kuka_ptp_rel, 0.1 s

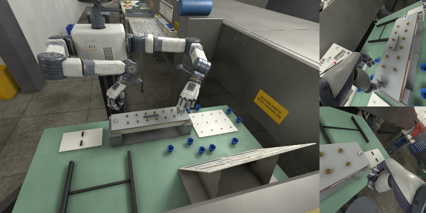R joints 97 -6 -99 99 85 -115 164, 411 57 119, 1 0 -100, 49 -87 0, 7, tips 15 35 124, 25 56 126, 7 58 125, -10 42 56, -22 42 51. L joints 86 81 -83 99 110 -55 -30, 533 381 165, 7 -7 -100, -73 68 -10, 60, tips 15 -9 124, 24 -84 125, 6 -84 125, -10 -40 66, -21 -39 60. Torso joints 633. Base. Camera 1084 97 690, -73 21 -65, 24 97 5

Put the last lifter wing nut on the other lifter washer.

R: PTP_REL {A1 2.52, A2 1.15, A3 0.53, A4 -0.09, A5 -0.07, A6 0.83, A7 -4.62}
R: GRIP(0.0)
L: PTP_REL {A1 0.11, A2 -0.01, A3 0.07, A4 -0.03, A5 0.02, A6 -0.17, A7 0.05}
L: GRIP(59.8)
SET_torso({t1 -1.2})
